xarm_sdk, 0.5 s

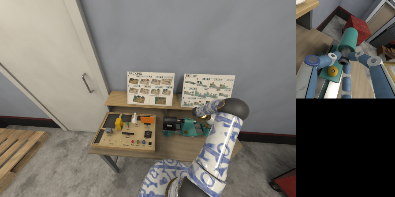R 504 -387 153, -1 -89 -45, -100 1 0, 15, tips 0 -18 146, 12 7 146, -11 10 146. Base. Head 4 42. Camera 23 157 812, 74 5 -67, 7 -100 0
arm.set_servo_cartesian([503.5, -387.0, 153.1, 180.0, -63.5, -90.6])
arm.set_gripper_position(92)
arm.move_thumb(0.0, -18.3, 145.6)
arm.move_index(12.3, 7.3, 145.8)
arm.move_middle(-10.9, 9.5, 145.7)
base.move(0.0, 0.0, 0.0)
head.move(3.9, 42.0)

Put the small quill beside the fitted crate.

arm.set_servo_cartesian([503.9, -376.9, 151.8, 179.8, -63.0, -90.3])
arm.set_gripper_position(147)
arm.move_thumb(0.0, 12.1, 126.3)
arm.move_index(-20.7, -13.8, 114.8)
arm.move_middle(19.0, -15.6, 114.7)
base.move(0.0, 0.2, 0.0)
